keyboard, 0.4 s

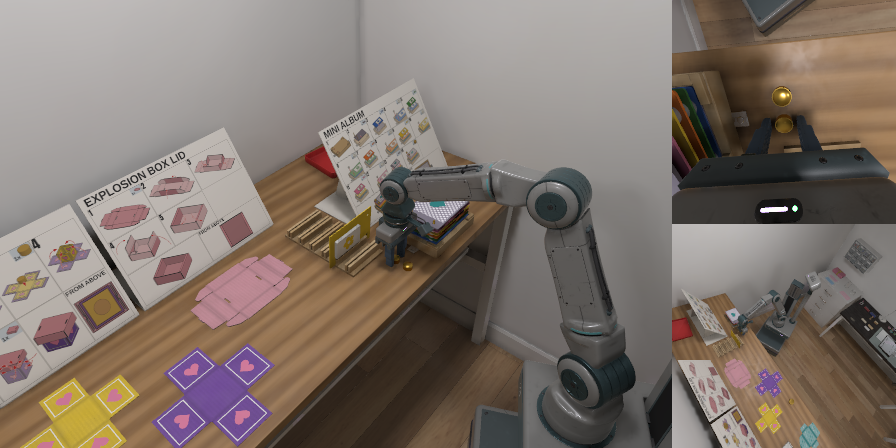R 111 909 964, -1 100 0, -67 0 -74, 36. Base. Camera 924, -3 63 77, 100 5 0

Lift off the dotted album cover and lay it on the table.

> r16
